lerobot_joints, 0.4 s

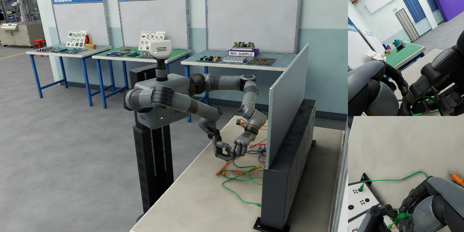R joints 108 28 -103 107 -130 75 86, 540 45 143, 96 27 -10, 3 -43 -90, 3, tips 16 35 123, 25 59 124, 6 51 124, -13 41 66. L joints 68 66 -69 107 123 -33 -35, 564 39 139, 0 -36 -93, -32 88 -34, 0, tips 17 -33 107, 25 -55 109, 6 -45 64, -14 -42 56. Torso joints 661. Base. Camera 1465 -947 921, -75 54 -39, 60 80 -6
{"right_j1.pos": 107.7, "right_j2.pos": 28.0, "right_j3.pos": -103.5, "right_j4.pos": 107.0, "right_j5.pos": -130.3, "right_j6.pos": 74.9, "right_j7.pos": 86.3, "right_grip.pos": 3, "right_thumb_x.pos": 16.4, "right_thumb_y.pos": 35.4, "right_thumb_z.pos": 123.3, "right_index_x.pos": 24.6, "right_index_y.pos": 59.2, "right_index_z.pos": 124.5, "right_middle_x.pos": 5.6, "right_middle_y.pos": 50.6, "right_middle_z.pos": 124.1, "right_ring_x.pos": -13.1, "right_ring_y.pos": 40.6, "right_ring_z.pos": 66.1, "left_j1.pos": 67.8, "left_j2.pos": 66.5, "left_j3.pos": -69.4, "left_j4.pos": 107.3, "left_j5.pos": 122.7, "left_j6.pos": -33.1, "left_j7.pos": -35.2, "left_grip.pos": 0, "left_thumb_x.pos": 16.8, "left_thumb_y.pos": -33.1, "left_thumb_z.pos": 107.2, "left_index_x.pos": 24.6, "left_index_y.pos": -54.8, "left_index_z.pos": 108.5, "left_middle_x.pos": 5.6, "left_middle_y.pos": -44.7, "left_middle_z.pos": 63.6, "left_ring_x.pos": -13.5, "left_ring_y.pos": -42.4, "left_ring_z.pos": 56.4, "t1.pos": 661.2, "forward.pos": 0.0, "left.pos": 0.0, "turn_left.pos": 0.0}

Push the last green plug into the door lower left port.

{"right_j1.pos": 107.7, "right_j2.pos": 28.1, "right_j3.pos": -103.5, "right_j4.pos": 107.1, "right_j5.pos": -130.4, "right_j6.pos": 74.9, "right_j7.pos": 86.4, "right_grip.pos": 0, "right_thumb_x.pos": 20.5, "right_thumb_y.pos": 66.3, "right_thumb_z.pos": 108.5, "right_index_x.pos": 23.6, "right_index_y.pos": 43.4, "right_index_z.pos": 118.5, "right_middle_x.pos": 5.6, "right_middle_y.pos": 36.2, "right_middle_z.pos": 115.5, "right_ring_x.pos": -13.2, "right_ring_y.pos": 40.6, "right_ring_z.pos": 62.0, "left_j1.pos": 67.7, "left_j2.pos": 66.5, "left_j3.pos": -69.4, "left_j4.pos": 107.3, "left_j5.pos": 122.7, "left_j6.pos": -33.0, "left_j7.pos": -35.2, "left_grip.pos": 0, "left_thumb_x.pos": 19.6, "left_thumb_y.pos": -42.2, "left_thumb_z.pos": 103.1, "left_index_x.pos": 23.6, "left_index_y.pos": -45.9, "left_index_z.pos": 102.8, "left_middle_x.pos": 5.6, "left_middle_y.pos": -44.7, "left_middle_z.pos": 63.5, "left_ring_x.pos": -13.3, "left_ring_y.pos": -41.6, "left_ring_z.pos": 56.8, "t1.pos": 661.2, "forward.pos": 0.0, "left.pos": 0.0, "turn_left.pos": 0.0}
